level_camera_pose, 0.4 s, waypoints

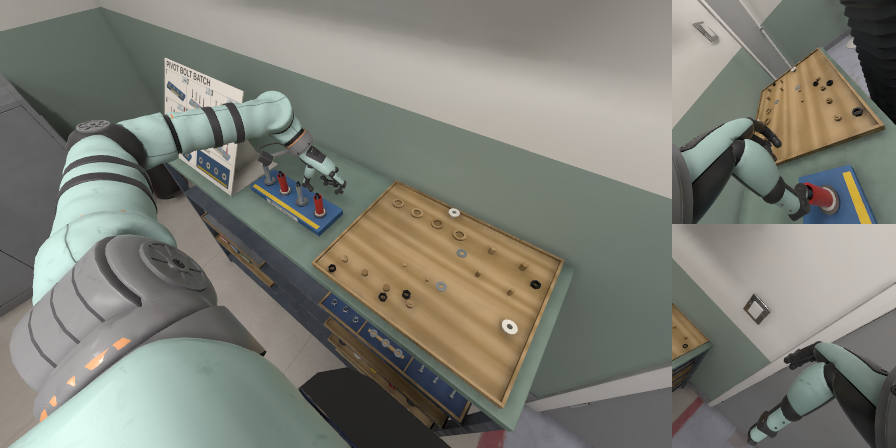R 506 73 -24, 0 100 0, 64 0 76, 81, tips 13 -10 103, 18 89 104, 3 90 105. L -53 461 476, -2 100 -5, -96 0 28, 36, tips 13 -5 97, 13 -70 93, 5 -37 63. Base. Head 40 47. Camera 581, -4 77 63, 100 6 0
R626518244500600500564500576081t500500500i500500500m500500500 L487615369498600495404500528036t500500500i500500500m500500500 B500500500 E500500

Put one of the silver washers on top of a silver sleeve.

R627518244500600500564500576081 L504617355498600497413500549023t500490493i501508498
